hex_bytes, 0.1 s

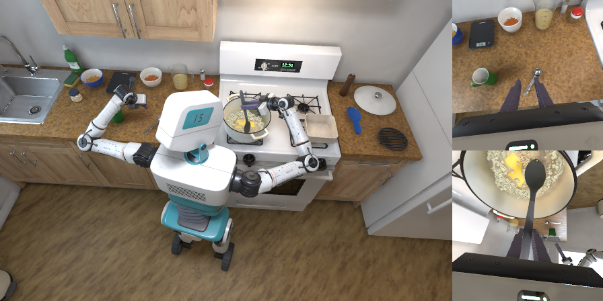R 125 1047 995, -69 56 46, -56 0 -83, 23. L -443 1085 1014, 1 87 50, 100 0 -2, 36. Base. Camera 2216, 2 83 56, 100 -2 0

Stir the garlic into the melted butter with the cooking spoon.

7637F08EB800800800FDA800800800800800800B8A800800800
